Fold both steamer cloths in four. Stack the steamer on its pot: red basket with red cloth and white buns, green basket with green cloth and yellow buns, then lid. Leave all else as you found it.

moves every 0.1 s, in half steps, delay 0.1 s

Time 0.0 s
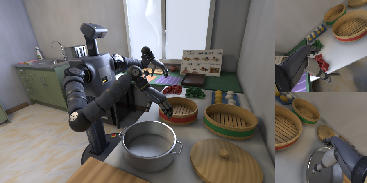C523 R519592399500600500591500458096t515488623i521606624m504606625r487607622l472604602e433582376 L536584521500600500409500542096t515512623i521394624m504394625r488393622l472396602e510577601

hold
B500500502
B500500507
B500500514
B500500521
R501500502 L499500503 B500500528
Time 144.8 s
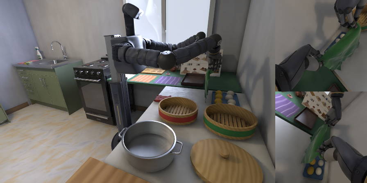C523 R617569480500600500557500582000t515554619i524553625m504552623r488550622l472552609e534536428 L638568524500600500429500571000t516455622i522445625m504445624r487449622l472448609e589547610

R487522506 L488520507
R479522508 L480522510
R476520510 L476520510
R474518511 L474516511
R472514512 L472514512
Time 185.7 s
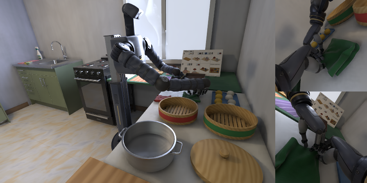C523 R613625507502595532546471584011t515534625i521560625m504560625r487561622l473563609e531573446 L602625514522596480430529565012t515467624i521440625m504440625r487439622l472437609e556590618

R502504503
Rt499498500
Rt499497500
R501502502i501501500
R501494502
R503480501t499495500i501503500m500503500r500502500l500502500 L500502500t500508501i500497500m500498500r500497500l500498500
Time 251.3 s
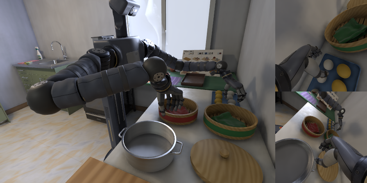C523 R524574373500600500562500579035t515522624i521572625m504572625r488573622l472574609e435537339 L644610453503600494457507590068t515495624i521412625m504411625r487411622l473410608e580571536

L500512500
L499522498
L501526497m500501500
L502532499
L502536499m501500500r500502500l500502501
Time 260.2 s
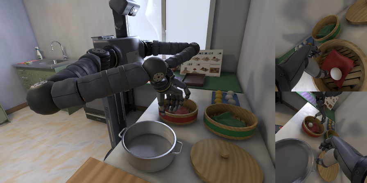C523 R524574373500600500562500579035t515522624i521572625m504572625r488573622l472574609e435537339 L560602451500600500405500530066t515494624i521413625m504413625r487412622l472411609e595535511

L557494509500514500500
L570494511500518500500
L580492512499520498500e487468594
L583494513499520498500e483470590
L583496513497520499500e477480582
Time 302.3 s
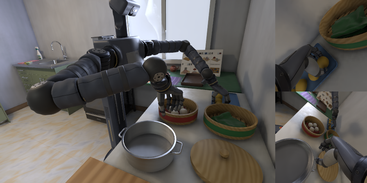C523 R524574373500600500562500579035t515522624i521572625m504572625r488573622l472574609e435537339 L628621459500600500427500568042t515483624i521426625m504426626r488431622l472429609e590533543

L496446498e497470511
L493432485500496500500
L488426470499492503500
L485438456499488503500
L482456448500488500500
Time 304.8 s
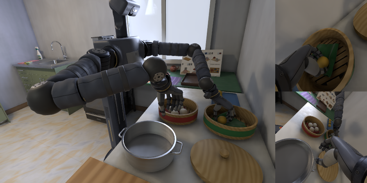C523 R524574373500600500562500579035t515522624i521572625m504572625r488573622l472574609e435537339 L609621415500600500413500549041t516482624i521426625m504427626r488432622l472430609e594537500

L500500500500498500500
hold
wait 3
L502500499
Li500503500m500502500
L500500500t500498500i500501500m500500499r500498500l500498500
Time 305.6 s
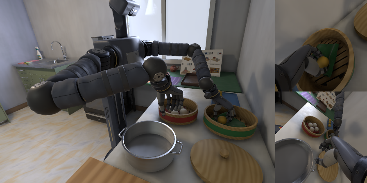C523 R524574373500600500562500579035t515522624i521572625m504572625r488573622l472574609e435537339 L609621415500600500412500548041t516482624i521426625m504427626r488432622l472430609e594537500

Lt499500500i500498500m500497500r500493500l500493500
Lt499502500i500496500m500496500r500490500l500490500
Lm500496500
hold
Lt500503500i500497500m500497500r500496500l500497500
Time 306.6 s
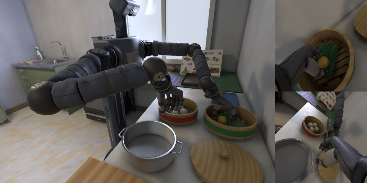C523 R524574373500600500562500579035t515522624i521572625m504572625r488573622l472574609e435537339 L609618414500600500412500548057t515489624i521417625m504417625r487416622l473415610e594536501

L504446502t500503500r500498500l500497500
L507446512i500498500e504464518
L513452520t500502500m500499500r500498500l500498500
L514460527i500499500m500499500
L515468528i500499500m500499500
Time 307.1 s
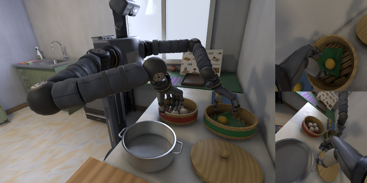C523 R524574373500600500562500579035t515522624i521572625m504572625r488573622l472574609e435537339 L611605417500600500412500548064t515493625i521414625m504414625r487413622l473411609e595528507

L513476525
L509484518
L505492509
hold
hold
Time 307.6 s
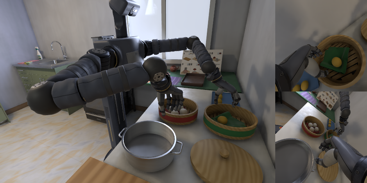C523 R524574373500600500562500579035t515522624i521572625m504572625r488573622l472574609e435537339 L613600422500600500412500548065t515493625i521413625m504413625r487413622l473412610e596526511

L505498511500502500500
L510498524500504500500
L518498541500506500500
L521498550500506500500e497492553
L526498562500508500500e494490560
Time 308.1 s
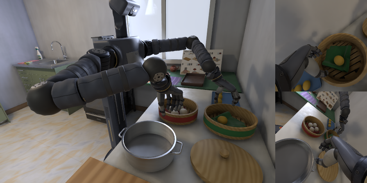C523 R524574373500600500562500579035t515522624i521572625m504572625r488573622l472574609e435537339 L616600428500600500414500551065t515493625i521413625m504413625r487413622l473412610e595525519

L528498569500508500500e491490569
L530500573500508500500
L530500576500506500500
L528504577500506500500
L529508578500506500500
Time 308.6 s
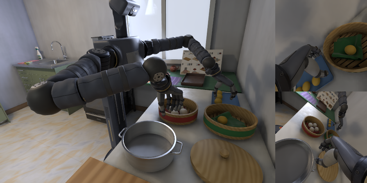C523 R524574373500600500562500579035t515522624i521572625m504572625r488573622l472574609e435537339 L624600447500600500417500556065t515493625i521413625m504413625r487413622l473412610e592525538

L528514577
L526518573500504500500e477500554
L526526566500506500500
L526532557500506500500
L520552549501506502500
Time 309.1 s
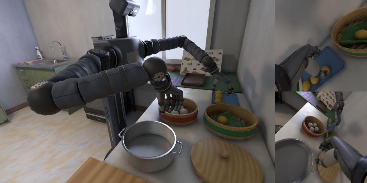C523 R524574373500600500562500579035t515522624i521572625m504572625r488573622l472574609e435537339 L631605465500600500420500561065t515493625i521413625m504413625r487413622l473412610e586526552

L517564539i500501500r500501500l500499500
L511566522500502500500t500497500i500502500m500501500
L504560507t500498500l500501500
L500546500t500497500l500501500
L498532501t501500500m500501500
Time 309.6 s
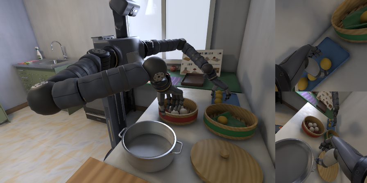C523 R524574373500600500562500579035t515522624i521572625m504572625r488573622l472574609e435537339 L634621472499600500422500563062t515492625i521415625m504414625r487413622l473412610e587532551

L499516498
Lt500501500
hold
hold
Lt501495500i500505500m500505500r500504500l500504500
R500500500
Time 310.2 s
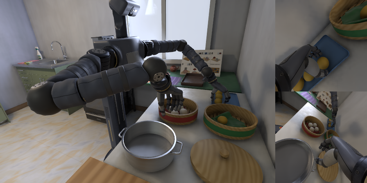C523 R524574373500600500562500579035t515522624i521572625m504572625r488573622l472574609e435537339 L634623472500600500422500563061t514492624i521416625m504416625r487414622l473414610e587533550

Li500505500m500505500r500505500l500504500
Lt501495500i500505500m500505500r500505500l500504500
Li500505500m500505500r500505500l500504500
Lt500495500i500505500m500505500r500505500l500504500
Lt500495500i500505500m500505500r500506500l500504500
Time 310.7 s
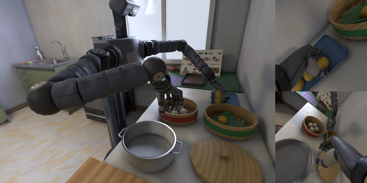C523 R524574373500600500562500579035t515522624i521572625m504572625r488573622l472574609e435537339 L634623472499600500422500563050t515489624i521424625m504424625r488422622l473421609e587533550

Lt500495500i500505500m500505500r500506499l500504500
Lt500495500i500505500m500505500r500506499l500504500
Lt501500500i500505500m499500500r500506500l500504500
Lt500496500i500501500m500501500r500505500l500507500
L499500503
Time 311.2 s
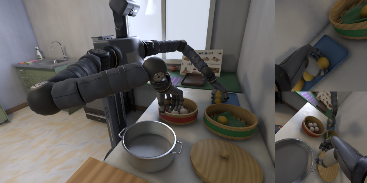C523 R524574373500600500562500579035t515522624i521572625m504572625r488573622l472574609e435537339 L634624472500600500422500563043t515487625i521429626m504428626r488432622l473428610e587533550

Lt500494500i500501500m500502500r500503500l500505500
hold
hold
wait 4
L502500499
L501500497
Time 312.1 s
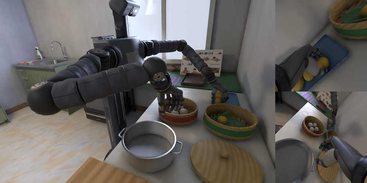C523 R524574373500600500562500579035t515522624i521572625m504572625r488573622l472574609e435537339 L634623472500600500422500563041t515484625i521429626m504428626r488435622l472433610e587533550

hold
hold
hold
L498488501e499488503
L498476501
L497458499
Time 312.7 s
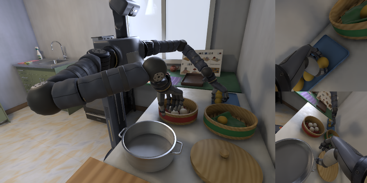C523 R524574373500600500562500579035t515522624i521572625m504572625r488573622l472574609e435537339 L634622472500600500422500563041t515484625i521429626m504428626r488435622l472433610e587532551

L495448496
L495436480t500498499i500503499m500502499
L490432464500498500500
L487440447502496499500e511474477
L484456439502494499500
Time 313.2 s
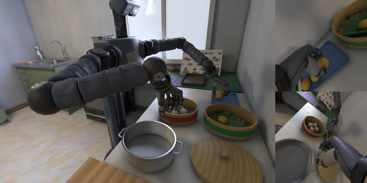C523 R524574373500600500562500579035t515522624i521572625m504572625r488573622l472574609e435537339 L632607467500600500421500562040t515485624i521430625m504429625r488435622l472433610e587526551

L484470435500494500500
L483482433500494500500
L481488430500494500500
L478490426500494500500
R500500500 L478490422500494500500e520494429
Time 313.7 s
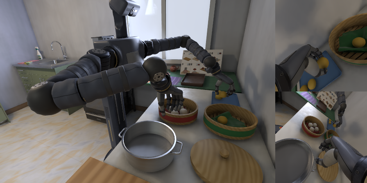C523 R524574373500600500562500579035t515522624i521572625m504572625r488573622l472574609e435537339 L627601449500600500418500557040t515485624i521430625m504429625r488435622l472433610e592525536

L479492419500494500500e517492421
L478494418500492500500e514494419
L477498420500492500500
L477500420500492500500
L475504421500492500500
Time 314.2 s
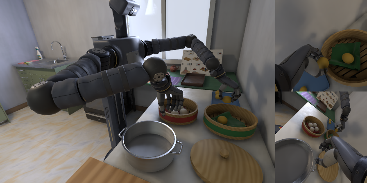C523 R524574373500600500562500579035t515522624i521572625m504572625r488573622l472574609e435537339 L622599428500600500414500552040t515485624i521430625m504429625r488435622l472433610e595525515

L476508419499492498500e497508418
L475514421499492498500e493512415
L478518429500494500500e489512425
L482524440
L486546455
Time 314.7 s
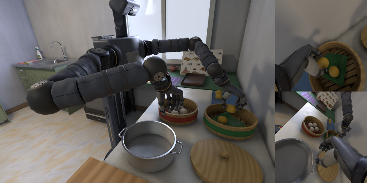C523 R524574373500600500562500579035t515522624i521572625m504572625r488573622l472574609e435537339 L615603408500600501411500546040t515484624i521430625m504429625r488435622l472433610e593528494

L490562464
L495566480
L499558494
L500546500e494522490
L498532501
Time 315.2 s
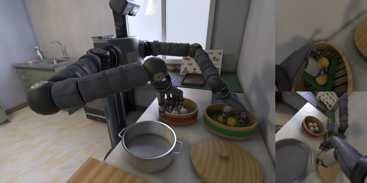C523 R524574373500600500562500579035t515522624i521572625m504572625r488573622l472574609e435537339 L614618401500600501411499546040t515484624i521430625m504429625r488435622l472433610e591538487

L498516501
Lt500496500m500502500r500501500l500501500
L500500500500498500500
hold
hold
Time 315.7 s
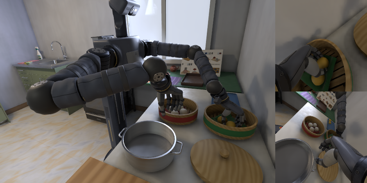C523 R524574373500600500562500579035t515522624i521572625m504572625r488573622l472574609e435536339 L613621401500600500411500545039t515484624i521430625m504430625r488435622l472433610e590539486

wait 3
L501502502
hold
hold
Lt500496500i500502500r500501500l500501500
R500500500 Li500501500m500501500r500498500l500498500
L503500501t500498500i500496500m500496500r500491500l500491500
Lt500503500i500490500m500491500r500486500l500486500
Li500490500m500490500r500487500l500488499
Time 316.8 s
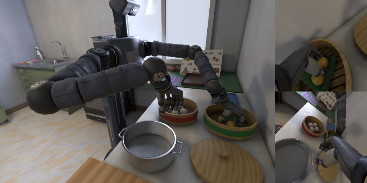C523 R524574373500600500562500579035t515522624i521572625m504572625r488573622l472574609e435536339 L614621402500600500411500545041t515483624i521428625m504427626r488430622l472428610e590539487

Li500494500m500494500r500492500l500492499
hold
hold
L499498498t500503500i500497500m500497500r500497500l500497500
L499488498t500504500i500496500r500496500l501498501
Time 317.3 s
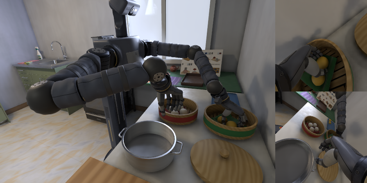C523 R524574373500600500562500579035t515522624i521572625m504572625r488573622l472574609e435536339 L614621401500600500411500545053t515487624i521419625m504419626r488419622l472417609e590539487

L500476500m500497500l500497500
L501456502i500498500m500498500r500497500l500498500
L502440503t500503500i500498500m500497500r500497500l500498500
L504438510t500502500e509460518
L505446520t500503500i500497500m500498500r500498500e509460527
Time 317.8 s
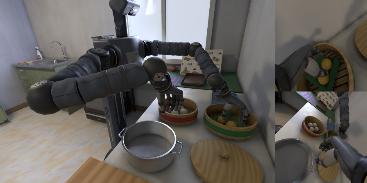C523 R524574373500600500562500579035t515522624i521572625m504572625r488573622l472574609e435537339 L614609402500600500411500545062t515492624i521415625m504415626r487414622l472413609e592532490

L508454528l500499500
L510462531m500499500r500499500
L509474530r500499500l500498500
L506482522
L503490512
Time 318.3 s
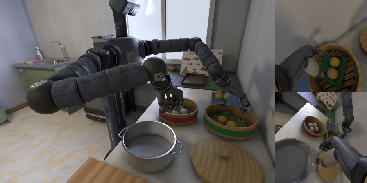C523 R524574373500600500562500579035t515522624i521572625m504572625r488573622l472574609e435536339 L616600409500600500411500545065t515494624i521413625m504413626r487412622l472410609e594526498

hold
hold
hold
Re502510499 L505500511500502500500
L508498525500504500500
L513496541500506500500
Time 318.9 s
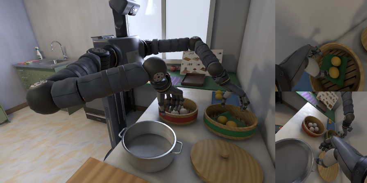C523 R524575373500600500562500579035t515522624i521572625m504572625r488573622l472574609e435538339 L617600411500600501411500546066t515494624i521413625m504413626r487412622l472410609e595527501

L517494555500508500500
L521498569500508500500
L525498576498510501500e500490577
L526498578498510501500
L526498580500510500500
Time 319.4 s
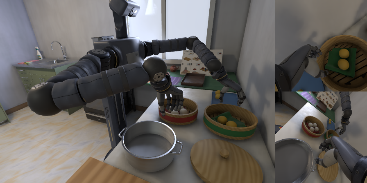C523 R524574373500600500562500579035t515522624i521572625m504572625r488573622l472574609e435538339 L623599428500600500415500553066t515494624i521413625m504413626r487412622l472410609e595525520

L525500579500508500500
L526500580501508502500
L527502582501508502500e481492573
L528502584501508502500
L528504584502508503500
